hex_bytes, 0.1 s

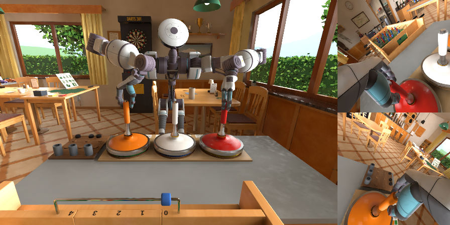R -234 223 880, 1 100 1, -93 0 38, 35, tips 21 30 153, 30 86 155, 6 86 154. L 320 227 886, 0 100 1, 26 -1 97, 36, tips 22 -30 153, 30 -86 155, 6 -87 155. Base. Camera 505, 0 29 96, 100 -1 0

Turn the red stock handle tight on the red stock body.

7F98028057EA7F35EDB408008008008008008008008008008038018087F17FF60DB1A800800800800800800800800800800800800
